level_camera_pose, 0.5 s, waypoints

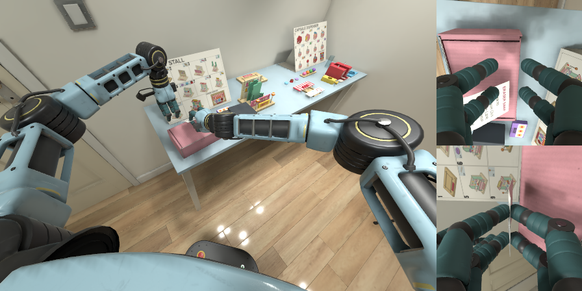R -93 403 467, -52 50 70, 30 87 -40, 0, tips 19 -5 130, 19 7 130, -19 6 131, -19 -6 131. L -200 395 486, 0 100 0, -59 0 81, 23, tips 19 20 131, 19 -20 131, -19 -20 131, -19 20 131. Base. Head 12 51. Camera 1310, 0 78 63, 100 0 0
R477601367448550570530587460000t500500500i500500500m500500500r500500500 L450599372500600500441500581023t500500500i500500500m500500500r500500500 B500500500 E500500

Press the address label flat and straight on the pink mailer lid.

R478612366448553567532585458000t500507497i500490495m500486493r500514493 L462609383501600500441500581023
